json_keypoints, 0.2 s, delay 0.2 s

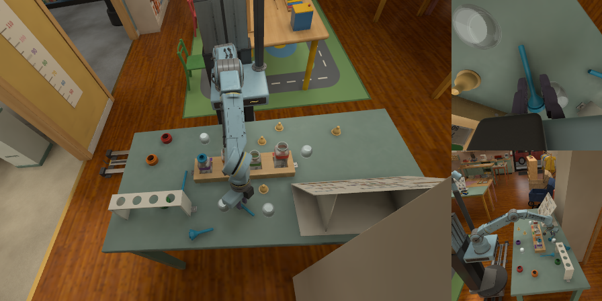R 796 43 44, 27 2 -96, 72 -67 19, 20. Base. Camera 1086 75 806, -56 -10 -82, 2 99 -13
{"arm": {"points": [763.6, 40.2, 159.4, 781.6, 56.0, 40.1, 810.4, 29.1, 47.7]}, "base": [0.0, 0.0, 0.000]}

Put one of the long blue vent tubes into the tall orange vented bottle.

{"arm": {"points": [756.8, 40.3, 141.7, 771.4, 50.9, 21.4, 802.2, 26.6, 29.6]}}
